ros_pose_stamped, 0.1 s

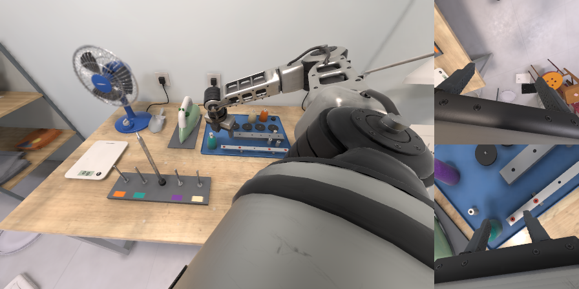R 379 -466 106, 5 -38 -93, -99 -14 0, 60. L 400 367 396, 0 0 -100, 0 100 0, 110. Base. Head -51 45. Camera 91 -63 524, 44 -55 -71, -78 -63 0
right_pose: {position: {x: 0.3794, y: -0.4660, z: 0.1057}, orientation: {x: 0.740, y: -0.644, z: 0.145, w: 0.128}}
right_gripper: {position: 0.0597}
left_pose: {position: {x: 0.4001, y: 0.3666, z: 0.3958}, orientation: {x: 0.000, y: -1.000, z: 0.001, w: 0.000}}
left_gripper: {position: 0.1100}
base: {forward: 0.0000, left: 0.0000, turn_left: 0.000}
head: {pan: -0.889, tilt: 0.787}

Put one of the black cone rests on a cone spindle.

right_pose: {position: {x: 0.3866, y: -0.5201, z: 0.0975}, orientation: {x: 0.701, y: -0.677, z: 0.160, w: 0.157}}
right_gripper: {position: 0.0637}
left_pose: {position: {x: 0.4000, y: 0.3664, z: 0.3960}, orientation: {x: 0.000, y: -1.000, z: 0.000, w: 0.000}}
